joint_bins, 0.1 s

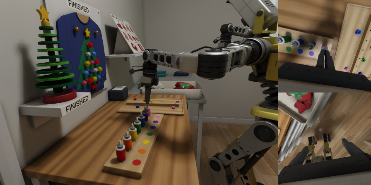R joints 116 48 -87 126 -63 97 -99, 307 -151 245, 0 0 -100, 0 -100 0, 110. L joints 106 104 -101 105 -97 90 -141, 308 541 113, 9 7 -99, 60 -80 0, 5. Torso joints 380. Base. Camera -279 989 356, 80 -54 -27, -58 -82 -5

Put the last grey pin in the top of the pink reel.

128 128 128 128 128 128 128 255 127 128 127 128 128 127 128 0 128 128 128 128
